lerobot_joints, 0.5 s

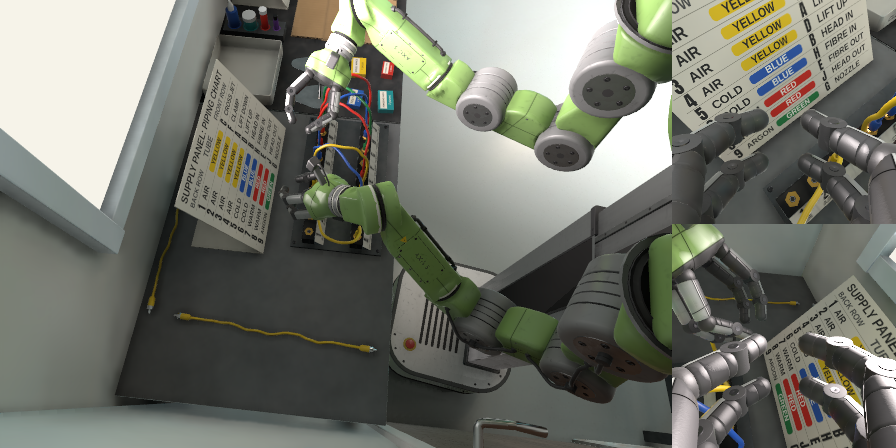R joints 17 -6 82 36 105 -123 42, 581 -118 1086, 27 83 -48, 94 -12 31, 22, tips 19 -19 146, 18 19 146, -18 19 147, -18 -19 146. L joints -22 -18 51 94 30 -94 107, 562 -2 1002, 68 -30 -67, -50 -86 -13, 22, tips 19 19 147, 18 -19 146, -18 -19 147, -18 19 147. Torso joints 712. Base. Camera 405 369 1776, 7 -38 -92, -97 -25 3
{"right_j1.pos": 16.6, "right_j2.pos": -6.0, "right_j3.pos": 82.5, "right_j4.pos": 35.6, "right_j5.pos": 105.3, "right_j6.pos": -123.3, "right_j7.pos": 41.9, "right_grip.pos": 17, "right_thumb_x.pos": 18.6, "right_thumb_y.pos": -19.4, "right_thumb_z.pos": 146.4, "right_index_x.pos": 18.4, "right_index_y.pos": 18.6, "right_index_z.pos": 146.3, "right_middle_x.pos": -18.4, "right_middle_y.pos": 19.0, "right_middle_z.pos": 146.5, "right_ring_x.pos": -18.4, "right_ring_y.pos": -18.7, "right_ring_z.pos": 146.5, "left_j1.pos": -21.9, "left_j2.pos": -18.4, "left_j3.pos": 51.1, "left_j4.pos": 94.1, "left_j5.pos": 29.6, "left_j6.pos": -94.3, "left_j7.pos": 107.2, "left_grip.pos": 17, "left_thumb_x.pos": 18.8, "left_thumb_y.pos": 19.0, "left_thumb_z.pos": 146.6, "left_index_x.pos": 18.4, "left_index_y.pos": -19.1, "left_index_z.pos": 146.5, "left_middle_x.pos": -18.4, "left_middle_y.pos": -19.4, "left_middle_z.pos": 146.5, "left_ring_x.pos": -18.4, "left_ring_y.pos": 19.0, "left_ring_z.pos": 146.5, "t1.pos": 712.3, "forward.pos": 0.0, "left.pos": 0.0, "turn_left.pos": 0.0}

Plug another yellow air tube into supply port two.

{"right_j1.pos": 16.5, "right_j2.pos": -5.7, "right_j3.pos": 82.2, "right_j4.pos": 35.5, "right_j5.pos": 105.2, "right_j6.pos": -123.2, "right_j7.pos": 41.8, "right_grip.pos": 18, "right_thumb_x.pos": 18.6, "right_thumb_y.pos": -19.6, "right_thumb_z.pos": 146.5, "right_index_x.pos": 18.4, "right_index_y.pos": 19.5, "right_index_z.pos": 146.2, "right_middle_x.pos": -18.4, "right_middle_y.pos": 19.6, "right_middle_z.pos": 146.1, "right_ring_x.pos": -18.4, "right_ring_y.pos": -18.7, "right_ring_z.pos": 146.5, "left_j1.pos": -21.8, "left_j2.pos": -18.2, "left_j3.pos": 51.1, "left_j4.pos": 93.9, "left_j5.pos": 29.7, "left_j6.pos": -94.3, "left_j7.pos": 107.1, "left_grip.pos": 18, "left_thumb_x.pos": 18.8, "left_thumb_y.pos": 18.9, "left_thumb_z.pos": 146.7, "left_index_x.pos": 18.4, "left_index_y.pos": -19.1, "left_index_z.pos": 146.2, "left_middle_x.pos": -18.4, "left_middle_y.pos": -19.1, "left_middle_z.pos": 146.4, "left_ring_x.pos": -18.4, "left_ring_y.pos": 19.7, "left_ring_z.pos": 146.3, "t1.pos": 712.4, "forward.pos": 28.5, "left.pos": -20.6, "turn_left.pos": 8.7}
